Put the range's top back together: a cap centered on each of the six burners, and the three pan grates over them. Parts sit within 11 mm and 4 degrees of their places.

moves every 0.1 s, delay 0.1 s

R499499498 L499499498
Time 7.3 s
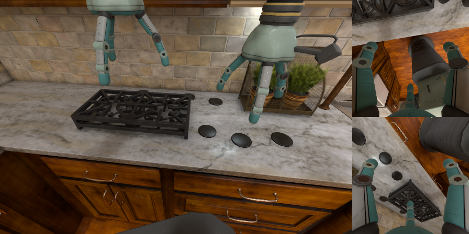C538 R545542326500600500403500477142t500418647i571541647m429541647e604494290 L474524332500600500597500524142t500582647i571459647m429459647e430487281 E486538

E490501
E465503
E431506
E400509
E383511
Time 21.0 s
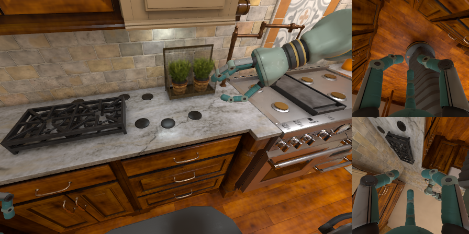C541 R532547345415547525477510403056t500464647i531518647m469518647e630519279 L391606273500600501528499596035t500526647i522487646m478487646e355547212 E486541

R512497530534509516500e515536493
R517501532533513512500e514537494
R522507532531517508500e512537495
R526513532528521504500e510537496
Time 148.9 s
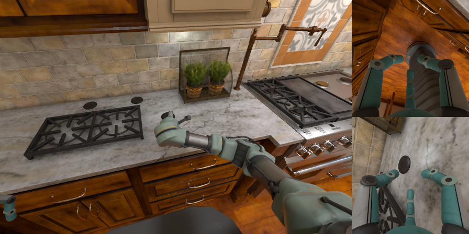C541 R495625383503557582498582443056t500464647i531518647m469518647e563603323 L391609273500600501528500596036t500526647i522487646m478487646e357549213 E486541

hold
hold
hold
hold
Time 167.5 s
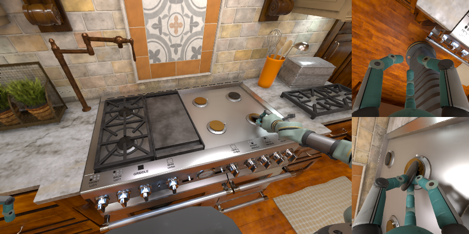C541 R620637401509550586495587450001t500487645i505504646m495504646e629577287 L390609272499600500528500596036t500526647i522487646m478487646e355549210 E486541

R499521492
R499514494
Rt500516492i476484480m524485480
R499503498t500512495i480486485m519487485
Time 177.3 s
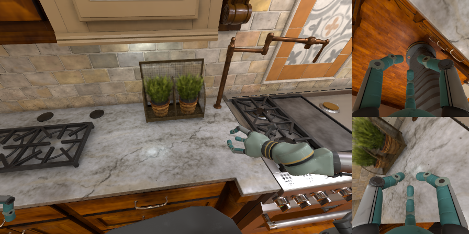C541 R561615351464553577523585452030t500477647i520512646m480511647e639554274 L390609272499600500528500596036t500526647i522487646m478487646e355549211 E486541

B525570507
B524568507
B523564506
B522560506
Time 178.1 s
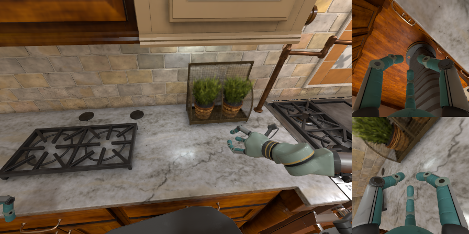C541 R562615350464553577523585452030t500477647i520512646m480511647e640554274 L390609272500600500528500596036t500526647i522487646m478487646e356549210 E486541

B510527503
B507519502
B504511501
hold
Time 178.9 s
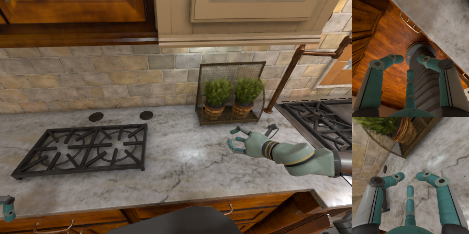C541 R561615350464553577523585452030t500477647i520512646m480511647e638554274 L389609272499600501528500596036t500526647i522487646m478487646e354549211 E486541

hold
R493498505496500497500t500498500i502501500m499501500 L505503511499504506500
R487497510492500494500 L512505523498508512500
R474496513488499492500e484545527 L516509537497511516500
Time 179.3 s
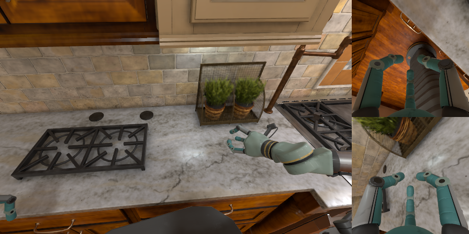C541 R560615352466556575525583449032t500476647i521512646m479512647e638557276 L391610275494600500531502595036t500526647i522487646m478487646e355547218 E486541

R460497512485498490500e473557543 L514511547497510516500
R446497506483498489500 L510512552497509514500
R435496497483497489500 L502512553498506510500
R428495488484497489500 L496512552499504506500
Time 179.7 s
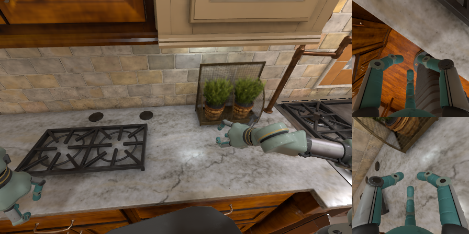C541 R544615355472572563534569436034t500475647i522513647m479512647e626577292 L394614291478597497540512591036t500526647i522487646m478487646e358542243 E486541

R421495475484497488500 L491511553500502503500
R413494461484498487500 L488511556501502502500
R409494445483498487500 L485512561
R412493429482497486500 L483513566
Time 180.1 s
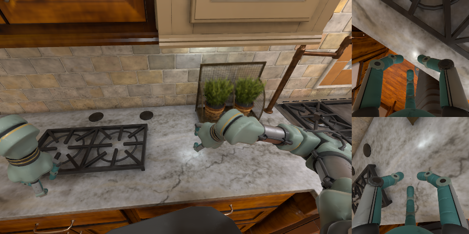C541 R517614344480586547544551426034t500475647i522513647m479512647e596583319 L391618310475597497541514590036t500526647i522487646m478487646e364542258 E486541

R423493415481497485500 L482513568
R440493406481498485500 L483513569
R455495405480499484500 L483512568
R466496410480499485500e403463507 L484512568
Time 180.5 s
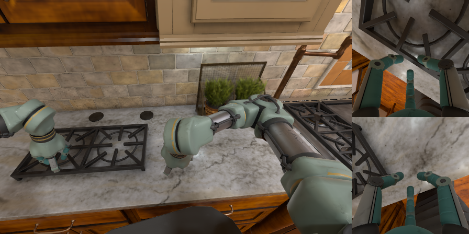C541 R495613314494596528553527419034t500475647i522513647m479512647e557562336 L385623332475597497542514590036t500526647i522487646m478487646e373545272 E486541

R465500432479499485500e421486497 L485511563
R454504469480499487500e440508491 L488509554
R448509509483499490500e462521491 L492506539
R453512542488500494500e482528493 L496502522
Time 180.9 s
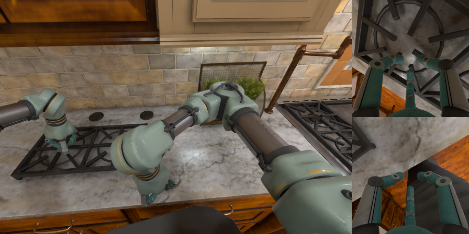C541 R481614300510599507556500417034t500475647i522513647m479512647e533559335 L380627352475597497542513590036t500526647i522487646m478487646e384550286 E486541

R465514562e496530495
R475515573e502530496
R480515576e500528495
R482516578e492529492
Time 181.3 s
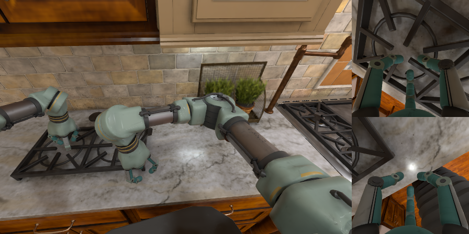C541 R470619321513599501556493417034t500475647i522513647m479512647e532568333 L380627354474597498542513590036t500526647i522487646m478487646e386551287 E486541

R482515579e483528489
R482515579 L501499499
R485515574
R488513563
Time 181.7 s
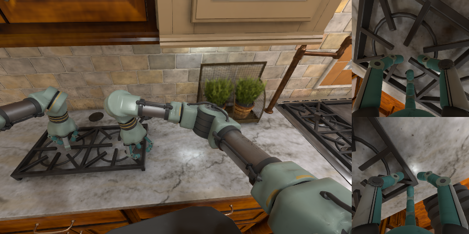C541 R463624347512599500556493417034t500475647i522513647m479512647e524575329 L380627354474597498542513590036t500526647i522487646m478487646e385551287 E486541

R493510545501500500500
R498505525
R502502510
hold
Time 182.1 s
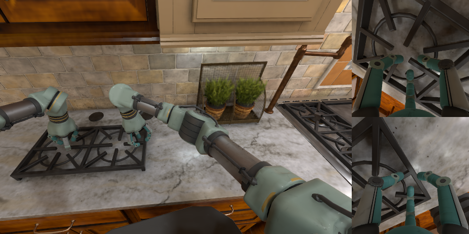C541 R461627358513599500556493418034t500475647i522513647m479512647e517576326 L380627354474597498542513590036t500526647i522487646m478487646e386551287 E486541

hold
hold
hold
hold
L502498499
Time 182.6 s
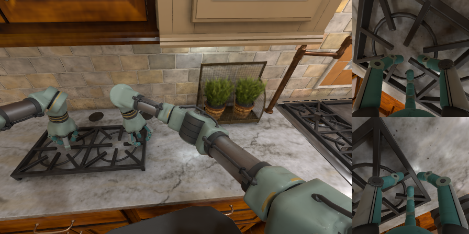C541 R461627359513599501556494417034t500475647i522513647m479512647e517576326 L380627354474597498542513590036t500526647i522487646m478487646e386551287 E486541

R503498498
L503498499
hold
hold
hold
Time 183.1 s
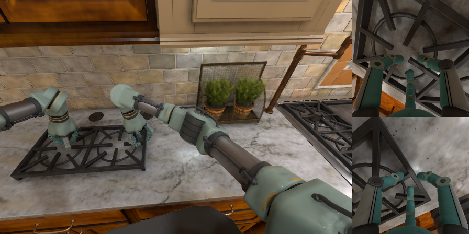C541 R462627359513599501556494417034t500475647i522513647m479512647e517576326 L380627354474597498542513590036t500526647i522487646m478487646e386551287 E486541

R502509498 L501510499
R502520498 L501520498
R502527498 L501528498
R501525499 L501525499
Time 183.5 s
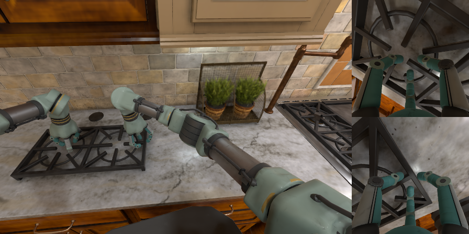C541 R462632359513599501556494417034t500475647i522513647m479512647e517580325 L380633354475597498542513590036t500526647i522487646m478487646e386554288 E486541

R501516498 L501517499
hold
R502501498
R502499498
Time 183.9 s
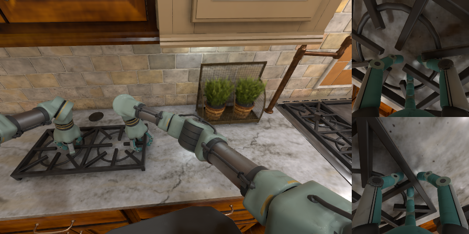C541 R461636359513599501556494417034t500475647i522513647m479512647e516582324 L380637354474597498542513590035t500526646i522487646m478487646e387557288 E486541

hold
Lm499501500
Rt500506500i496497500m505497500 Lt500495500i496502500m503503500
hold
Rt500506500i496497500 Lt500495500i496503500m504502500
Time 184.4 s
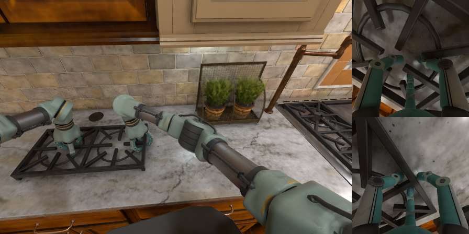C541 R462637359513599501556494417027t500479647i520512647m482511647e516582324 L380637354474597498542513590030t500523647i520488647m480489646e387557288 E486541

Rt500506500i500500499m505497500 Lt500495500i496503500m504502500
Rt500506500i501500500m505497500 Lt500495500i496503500m504502500
Rt500506500m505497500 Lt500495500i496502500m504502500
Rt500500499m505497500 Lt500495500i496502500m504502500
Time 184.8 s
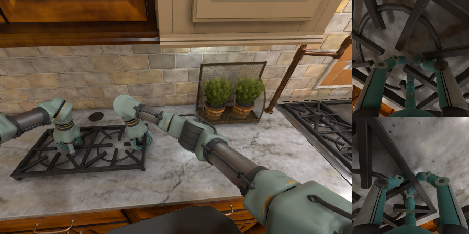C541 R462637359513599501556494417020t500484648i521512647m487508647e517582324 L380638354474597498542513590019t500517647i515491647m484491646e387557288 E486541

Rm505497500 Lt500495500i496502500m504502500
Rm505497500 Lt500495500i496502500m504502500
Rm505497500 Lt500495500i496503500m504503500
Rm506497499 Lt500495500i499500500m504503500
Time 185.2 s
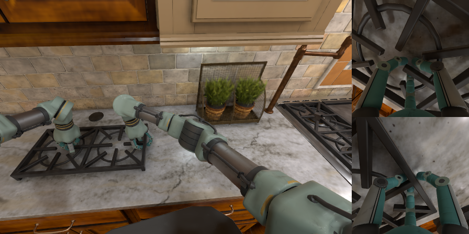C541 R462637358513599501556494417018t500483647i521512647m492504648e517582324 L380637354474597498542513590010t500511647i512493647m488493647e387557288 E486541

Rt500508497i489494496m510495494 Lt500495500m504503500
Rt500515493i481489490m517491487 Lt500495500m505503500
Rt500519490i475486485m521488482 Lt500496498i491505496m507504496
Rt500517491i477487486m520490484 Lt500488492i480511488m517510488
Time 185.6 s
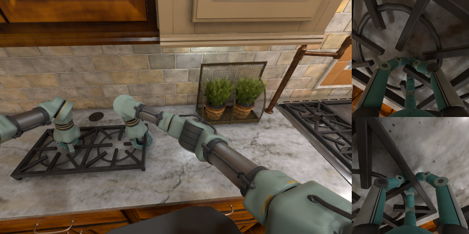C541 R462637358513599501556493417011t500486646i518510646m495502645e517582324 L380638354474597498542513590004t500506647i511493647m491495647e387557288 E486541

Rt500518490i475486485m522489483 Lt500485489i476514484m521513483
R501491498t500515492i479488488m519492486 L502492499t500484489i476514482m523513482
R501482498t500517490i476486485m522490483 L503482499t500483488i475515480m524515480
R502472498t500519489i473484483m525489480 L505472498t500481486i473516477m526516477
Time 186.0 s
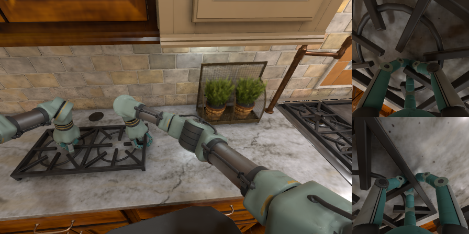C542 R462637358513599500556493417010t500487645i518511646m494502645e518582323 L380638353474597497542513590000t500504645i507495645m494495645e387557287 E486541

R503463497t500521487i471482480m528487477 L506462498
R512460495501499501500 L515456496501499500500
R525459493 L529454494
R539463493501498502500 L544450491501498500500
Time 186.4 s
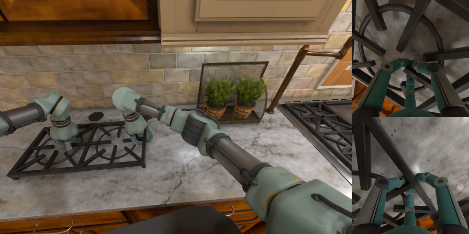C542 R466627357514599501556493418009t500487645i517510645m495501645e523577326 L383630351475597497541514590000t500504644i507495645m494496645e387551285 E486541

R549468493500498502500 L554455490501498500500
R554474493500497501500 L559459490501497500500
R556477493500496501500 L561467489501497500500
R555480494500496501500m528489477e553488509 L562472487500496500500
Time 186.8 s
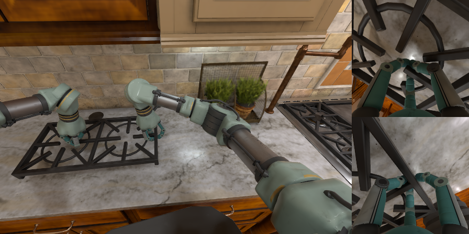C542 R481620356513599502559494419009t500488645i517510645m495501645e540573332 L399622348474597497538513591000t500504644i507495645m494496645e387545286 E486541

R556482495500496501500e554489506 L562475486501496500500
R556484496500495501500e553493502 L563477485501495500500
R558486496500494501500e553496499 L565479484501495500500
R558488497500494501500e550499496 L565481484500494500500
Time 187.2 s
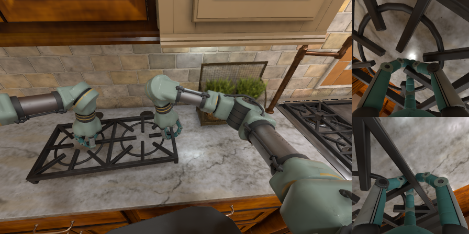C542 R499617355513599502563494422009t500488645i517511645m495502645e559570333 L417619343474597495534513593000t500504644i507495645m494496645e392543290 E486541

R558490498500494501500e550501493 L565482484500494499500
R552492499500494501500e544503491 L560484486500494499500
R543493499500495501500e536503491 L550486488501495499500
R529493499500496500500e522501494 L536486491501496500500
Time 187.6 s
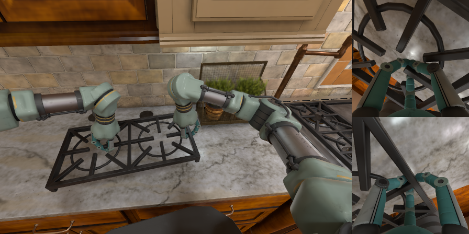C542 R516616355512599503568494427009t500488645i517511645m495502645e575571331 L435617338475597493528514595000t500504644i507495645m494496645e399543296 E486541

R515493498m528490478e510501497 L521487495
Re502501499
hold
hold
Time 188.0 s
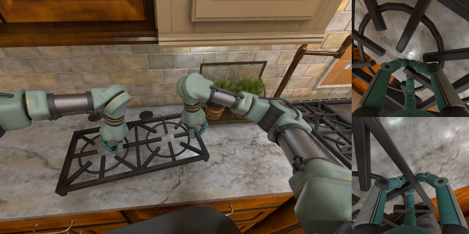C542 R520616356513599503569493428009t500488645i517511645m495502645e578571330 L440617337474596493525514596000t500504644i507495645m494496645e401543297 E486541

hold
hold
B499498500
B499495499
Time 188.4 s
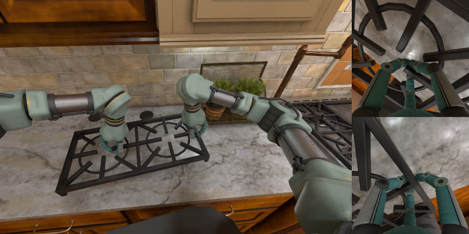C542 R521616355513599503569493428009t500488645i517511645m495502645e578571330 L440618337474596493525514596000t500504644i507495645m494496645e402543297 E486541

B498490498
Ri471481479m529491478 B497486497
R501494498 L506486500 B495482497
B494479496
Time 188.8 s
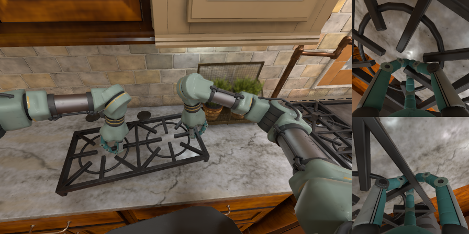C542 R521616355513599503569493428009t500488645i517511645m495502645e579571330 L440618337475596493525514596000t500504644i507495645m494496645e402543297 E486541

B493475495
B493471494
B492467494
Rm529492478 B491463494
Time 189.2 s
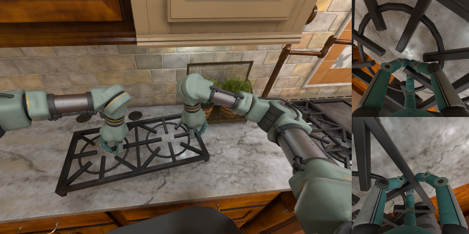C542 R521616355513599503569493428009t500488645i517511645m495502645e579571330 L440618337475596493526514596000t500504644i507495645m494496645e402543297 E486541

B490460493
Rm529493479 B489456492
B488453491
B487450491
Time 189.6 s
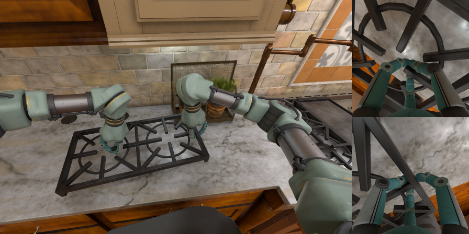C542 R521616355513599503569493428009t500488645i518511646m495502645e579571329 L440618337475596493525514596000t500504644i507495645m494496645e402543297 E486541

B486448490
B486445489
B485442489
B485439489
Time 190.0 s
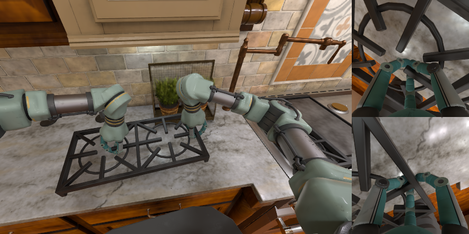C542 R521616355513599503569493428009t500488645i518511646m495502645e579571330 L440618337475596493525514596000t500504644i507495645m494496645e402543297 E486541

B484437489
B483435488
B482433487
B482431487
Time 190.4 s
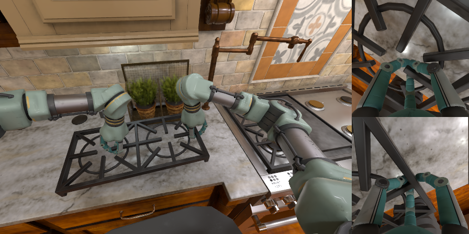C542 R521616355513599503569493428009t500488645i518511646m495502645e578571329 L440618337475596493525514596000t500504644i507495645m494496645e402543297 E486541

B482430487
Rt499519488m529494480 B481429487
B481427487
B481426486
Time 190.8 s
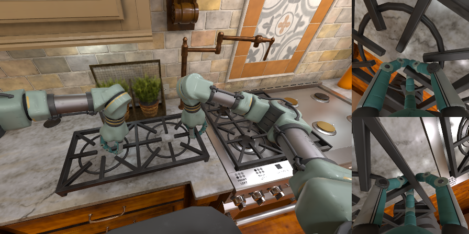C542 R521616355513599503569493428009t500488645i517511646m495502645e578571330 L440618337474596493525514596000t500504644i507495645m494496645e402543297 E486541

B481426486
B480426486
B481425487
B481425486
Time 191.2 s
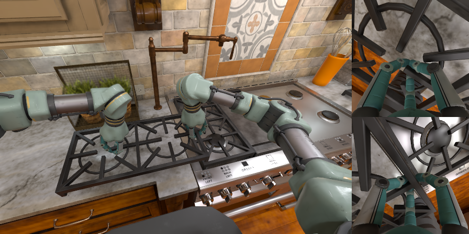C542 R520616355513599503569493428009t500488645i518511646m495502645e578571329 L440618337474596493525514596000t500504644i507495645m494496645e401543297 E486541

B481426486
B480427486
B481427487
Rt499519488i471480478m530495479 B481427487
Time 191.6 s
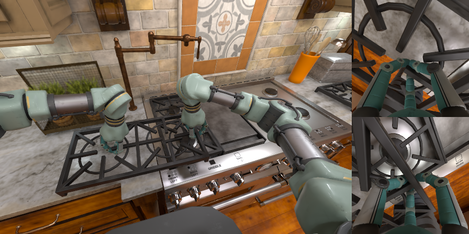C542 R520616355513599503569493428009t500488645i518511646m495502645e578571329 L440618337474596493525514596000t500504644i507495645m494496645e401543297 E486541

B481428487
B481430487
B482432487
B483434487
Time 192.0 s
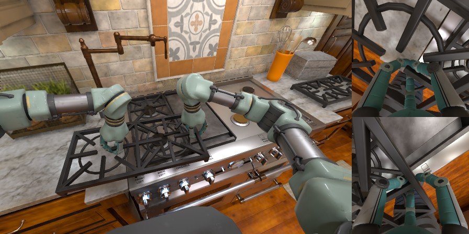C542 R520616355513599503569493428009t500488645i518511646m495503645e578571330 L440618337474596493525514596000t500504644i507495645m494496645e401543297 E486541

B484435488
B484437489
B484440489
B485443489
